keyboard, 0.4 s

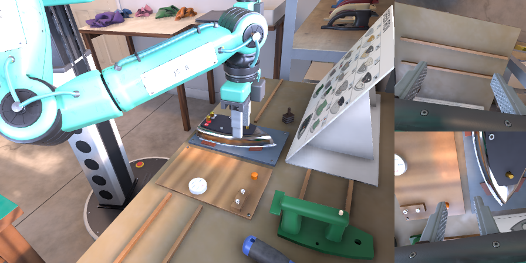R 63 342 480, -1 100 0, 46 1 89, 38. L 128 267 828, -1 100 0, 48 0 88, 91. Base. Camera 1254, -6 58 81, 99 11 0

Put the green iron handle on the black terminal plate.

R> d45 r6 s78 q2
